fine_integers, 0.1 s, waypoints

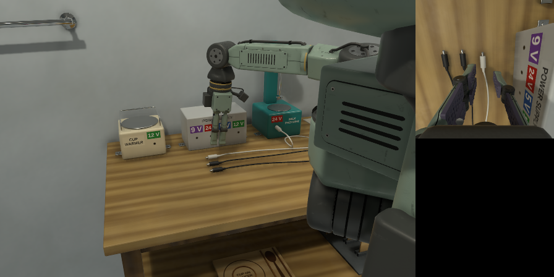R 794 -163 76, 8 5 -99, 93 -35 6, 30. Base. Camera 32 341 458, 78 -48 -39, -54 -84 -3
79391,-16278,7562,25773,17842,1585,2978,0,0,0

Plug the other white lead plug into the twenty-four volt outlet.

79421,-15781,6515,25872,18542,1157,2980,-16,16,0
